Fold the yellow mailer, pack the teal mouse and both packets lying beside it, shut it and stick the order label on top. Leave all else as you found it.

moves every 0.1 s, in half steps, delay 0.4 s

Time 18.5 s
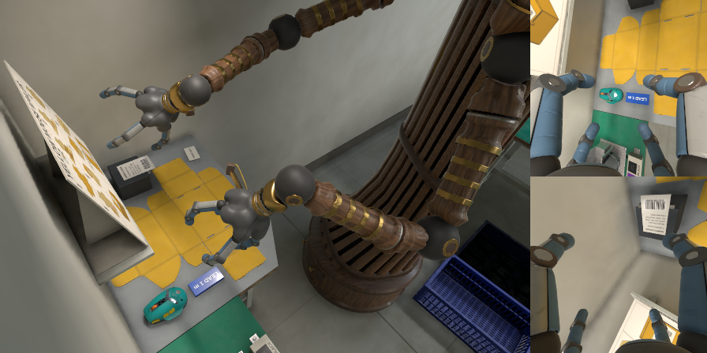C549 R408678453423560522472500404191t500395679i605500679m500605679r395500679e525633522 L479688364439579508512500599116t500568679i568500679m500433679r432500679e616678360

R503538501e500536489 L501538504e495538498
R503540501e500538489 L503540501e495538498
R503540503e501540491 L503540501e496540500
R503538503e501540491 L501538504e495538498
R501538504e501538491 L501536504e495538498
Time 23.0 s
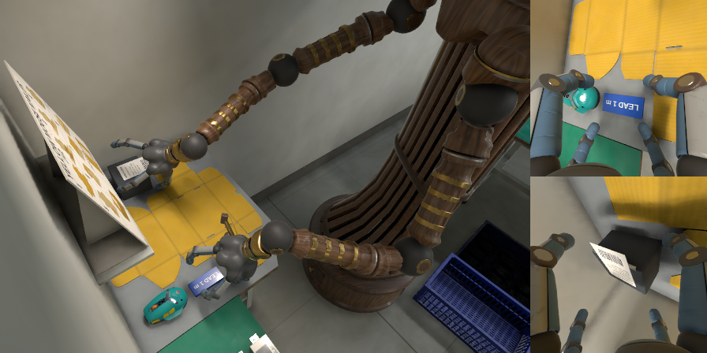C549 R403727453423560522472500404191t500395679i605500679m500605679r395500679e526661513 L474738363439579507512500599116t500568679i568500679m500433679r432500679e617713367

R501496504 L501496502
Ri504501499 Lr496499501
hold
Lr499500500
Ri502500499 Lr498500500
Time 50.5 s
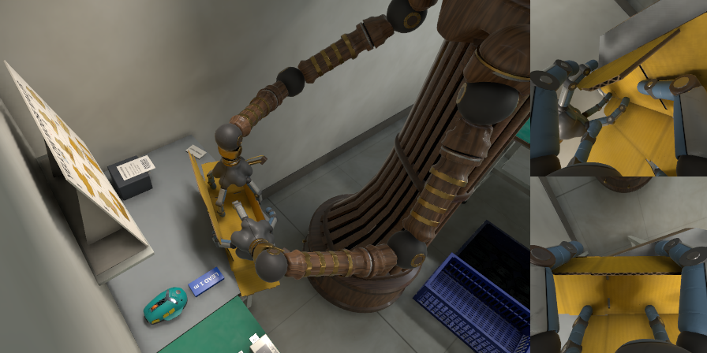C549 R487747442506600502456505410160t500411679i590501679m500590679r410501679e535684530 L495738405471554579533583456096t500556677i595500681m500440679r413500679e615716373

Rm500499501
hold
Ri499501501
hold
hold
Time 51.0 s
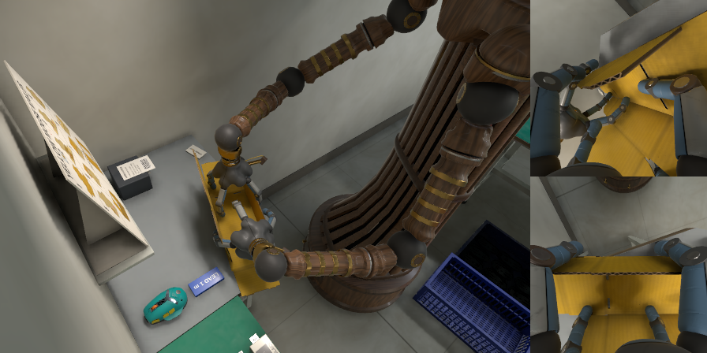C549 R487747442506600502456505410160t500411679i590500679m500590678r410500678e535684530 L495737405471554579534583456097t500557677i583500680m500440679r415501680e615716373

R502490506500500504500i498501500r502499501
R505472507496500512500e498502527
R507452508493500520500r500501500
R512440508492498523500r499501500 Lt500503502i493499499
R519432510494498522500i500499500 Li491499500
R523430510495500519500i501499500 Lt500505503i489499500
R521440509495500515500 Lt500510503i487500500
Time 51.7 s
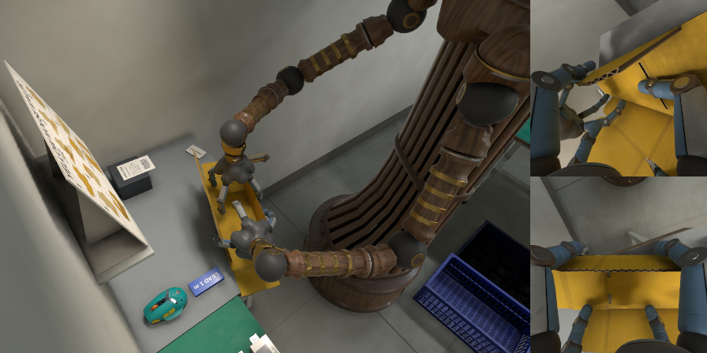C549 R487743442500600500456499410160t500411679i589501679m500590679r412499679e535685533 L495737405471554579534583456097t500557677i584500680m500440679r415501680e615716373

R516456509495500510500 Lt500516503i486501500
R509476505498500505500 Lt500521502i486503500
hold
hold
R501500502 Lt500505501i504500499
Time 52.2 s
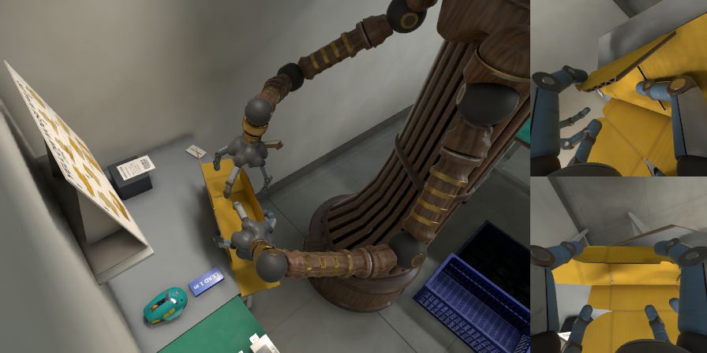C549 R492725444481598493458485410160t500411679i589500679m500590679r411500679e536687543 L495738404472554579533583455093t500553678i578499679m500440679r416499680e615717373

Re494492502 Lt500508501i509500498
Rt500521501i483500501m500483501r517500501 Lt500512501i510500498
Rt500525502 Lt500517502i508500498
R501498502500500500500t500510505i494500503m500494503r506500503 Lt500523502i501500499
R501498502t500507505i493500503m500493503r507500503 Lt500527502i493499500
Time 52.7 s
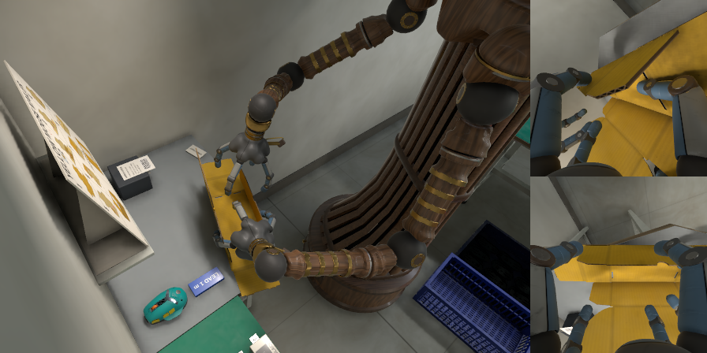C549 R492724444480598492458485410160t500411679i590500679m500590679r411500679e536687544 L495738405472554579534583455094t500554678i575500679m500440679r416500680e615716373

Rt500509504i493500503m500493503r507500503 Lt500530502i485498501
Rt500516502i493500503m500493503r507500503
Rt500518501i493500503m500493503r507500503
Rt500519500i491500502m500492502r508500502
Rt500520498i489500501m500489501r511500501 Lt500504502i500499501
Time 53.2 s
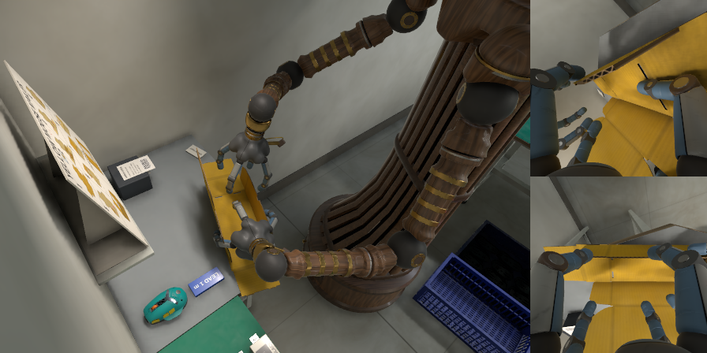C549 R492723444480598493458485410122t500433685i574500683m500574683r426500683e536686544 L495738405471554579533583455096t500556677i583501677m500440679r416502680e615716373

Rt500520497i487500500m500487500r513500500 Lt500506504i501499502
Rt500520496i487500500m500488500r512500500 Lt500508504
Rt500519495i488500500m500488500r512500500 Lt500513505
Rt500514496i488500499m500488499r512500499 Lt500519504i493501501
Ri488500499m500488499r512500499 Lt500525502i489502500
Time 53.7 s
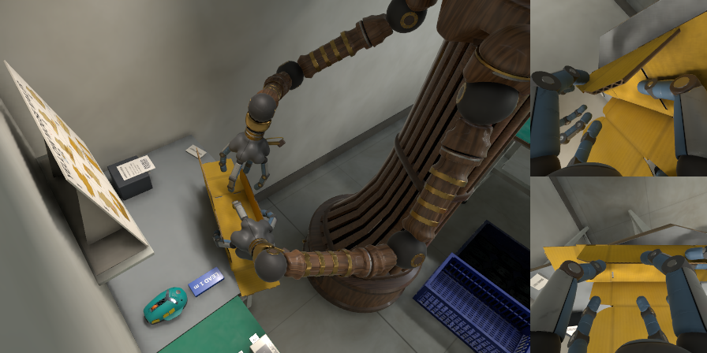C549 R492724444480598493458485410080t500462684i561500686m500561686r439500686e536686544 L495738405472554579534583455094t500554677i579499679m500440679r416500680e615716373

R501500504i488500499m500488499r512500499
R504498509494506500500i488500499m500489499r511500499
R507494519487514499500i488500498m500488498r512500498
R509492529479520495500i487500498m500488498r512500498
R513492533476522494500i487500497m500488497r512500497
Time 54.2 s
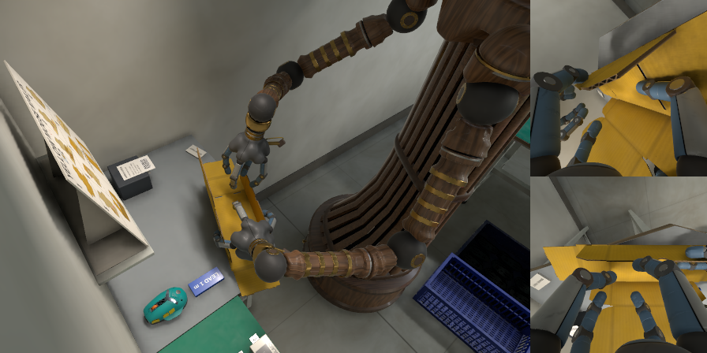C549 R492724444480598493458485410042t500482679i543500685m500544685r457500685e536687544 L495738405472555579534583455095t500555679i578500680m500440679r416501680e615716373

R514494535474524495500i487500496m500488497r512500497
R513492533474526495500i489500496m500488496r512500496
R513492533474526495500m500491497r509500497
R513494533474524495500
R513494533474524495500
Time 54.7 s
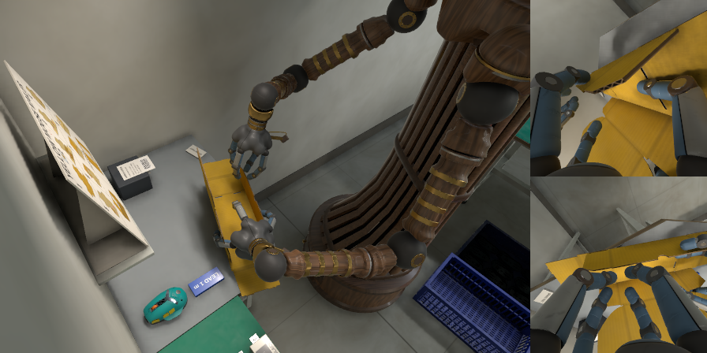C549 R495722451480595478442470424025t500482679i525500682m500527682r474500682e546697554 L495738405472554579534583455096t500555679i576501680m500440679r416502680e615716373

R513492533474524495500
R515492533474526495500m500499500
R513494533474526495500e576546509
R513500533473522496500e586546505
R511506534471516497500e598548493
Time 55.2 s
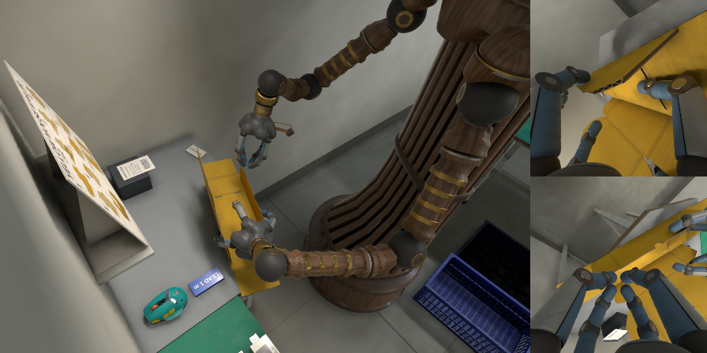C549 R498719459477589460425457449016t500483679i518500679m500518679r482500679e564712561 L495738405472554579534583455096t500555679i576501680m500440679r416502680e615716373

R506522532474500500500
R499540524478482504500
R495550519482472509500
R494552517482470509500
R493552516482470509500
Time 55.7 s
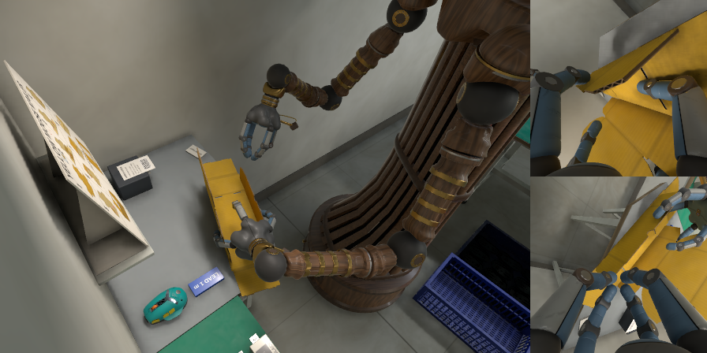C549 R501719467472578444417451473015t500483679i518500679m500517679r482500679e584723561 L495737405472554579534583455096t500555679i576501680m500440679r416502680e615716373

R493550516484470508500
R493550514484468508500
R494550511484468508500
R489536494488470513500
R483520472492472518500
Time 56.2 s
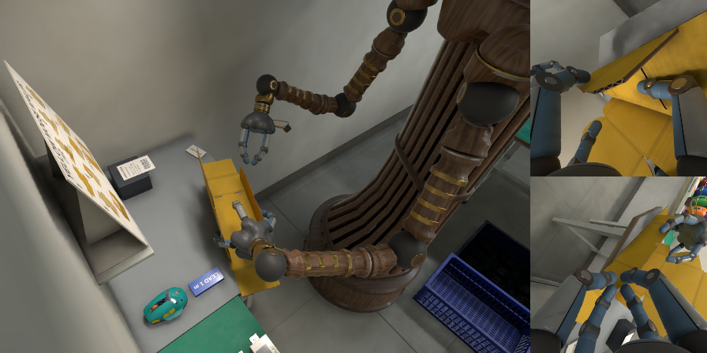C549 R500733471484564425430439463015t500483679i518500679m500517679r482500679e600728558 L495737405472554579534583455096t500555679i576501680m500440679r416502680e615716373

R469510465494470517500
R451504468495468515500e388448542
R441500465496470506500
R444500456496472495500m499502501 Lt500505500i503499499
R455500447497474486500m497503501 Lt500507500i508499498r508502501
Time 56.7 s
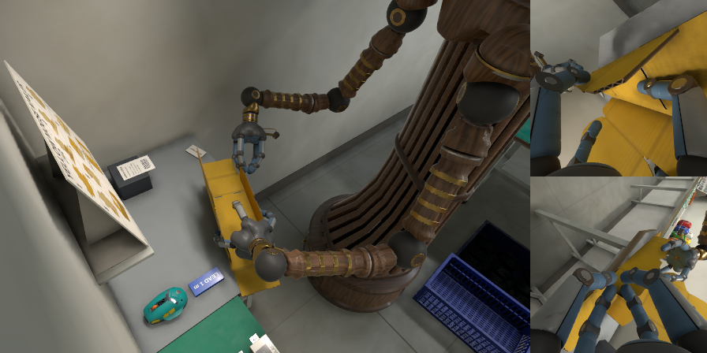C549 R497742468501554416451427453015t500483679i518500679m500517679r482500679e594726563 L495737405472554579534583455096t500555679i576501680m500440679r416502680e615716373

R471500443500478478500m496505502 Lt500510500i510498498r511503501
R492500441505482474500m496507503 Lt500515501i508499498
R511502442507482474500m498507503 Lt500521502i502499498
R527502444507482480500m500504502 Lt500525503i494499500r508503500
R537500447506480487500i500501501m502498499 Lt500527503i485498501
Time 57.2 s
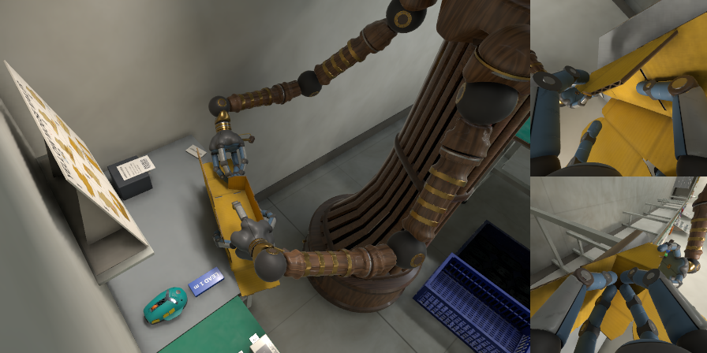C549 R483743455529549418462427443015t500483679i518500679m499517678r482500679e555705562 L495738405472555579534583455093t500553677i581500678m500440679r418501680e615716373

R532500462504484494500i502502502m503496498
R517500483504492499500i504502503m502495498 Lt500506503i490499503
Ri506501503 Lt500508504i490500503
Ri506499502 Lt500511505
R498498505500504500500i506498501 Lt500516505i487502501
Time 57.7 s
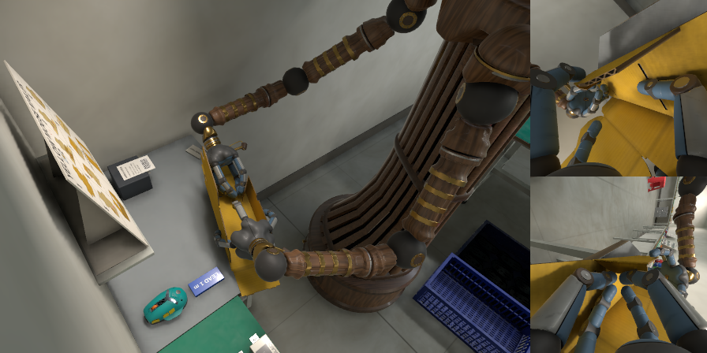C549 R489743441550546427461436433019t500483679i515500678m498521680r482500679e543695548 L495738405472554579533583455096t500556677i582500678m500440679r419504680e615717373

R492498512500512500500i505496500e506506521 Lt500522504i486503500
R483498522498522501500i504495499 Lt500527502i488504499
R474498532498530501500i501494499
R469498540502536499500i498496499
R468496549505536496500i495499500
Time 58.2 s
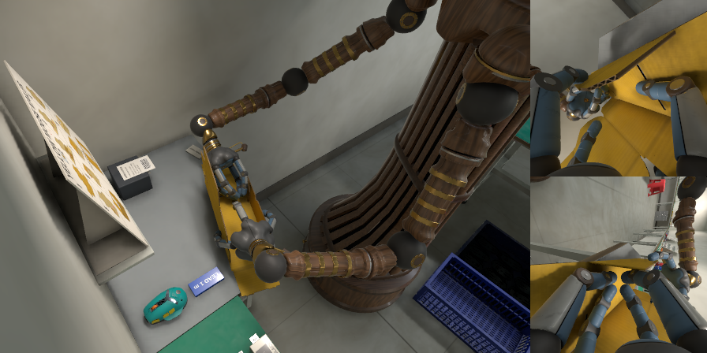C549 R490743440550547428461438432015t500483679i519501680m500517679r482500679e542694546 L495738404472554579534583455093t500553679i579499680m500440679r419502680e615716373

R476496542502528495500i494503500
R489498521i497504500 Lt500505499i505497499
Ri500503500 Lt500507498i508496498
R500498500500500500500 Lt500509498i510495497
Lt500515500i506496498
